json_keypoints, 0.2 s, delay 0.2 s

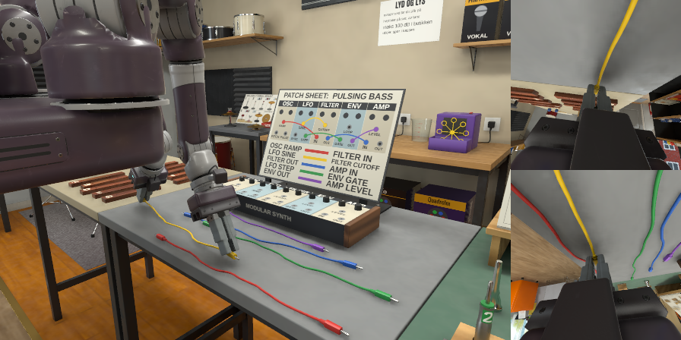R 310 -105 33, -7 -51 -85, 99 -14 0, 9. L 371 344 32, 7 60 -80, -99 13 0, 9. Base. Camera -130 -599 363, 71 67 -25, 68 -73 -2
{"right": {"points": [318.8, -42.9, 135.2, 295.8, -102.5, 32.6, 324.2, -106.6, 32.6]}, "left": {"points": [362.2, 272.3, 128.0, 356.8, 345.6, 32.1, 385.4, 342.0, 32.0]}, "base": [0.0, 0.0, 0.000]}

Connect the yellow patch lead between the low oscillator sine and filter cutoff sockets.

{"right": {"points": [336.3, -71.0, 210.2, 327.7, -99.7, 93.5, 346.7, -106.1, 95.5]}, "left": {"points": [374.9, 267.1, 205.3, 379.0, 309.4, 92.6, 398.6, 311.8, 96.0]}, "base": [-0.2, -0.1, 0.000]}
